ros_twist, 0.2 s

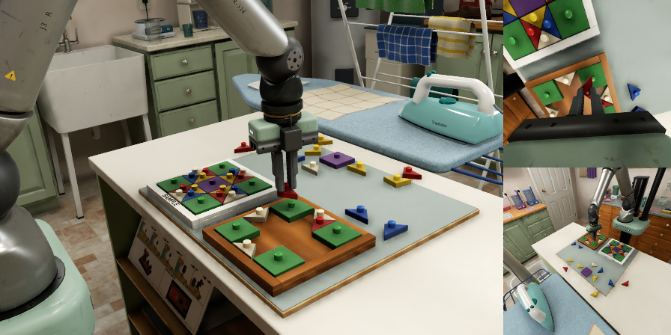R 509 -40 94, 0 0 -100, 97 -26 0, 12. Base. Camera 35 -686 473, 49 78 -40, 83 -56 -7

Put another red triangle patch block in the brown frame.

twist: {linear: {x: -0.086, y: 0.000, z: -0.032}, angular: {x: -0.04, y: 0.02, z: 0.72}}
gripper: {position: 0.000}
cmd_vel: {linear: {x: 0.000, y: 0.000}, angular: {z: 0.00}}
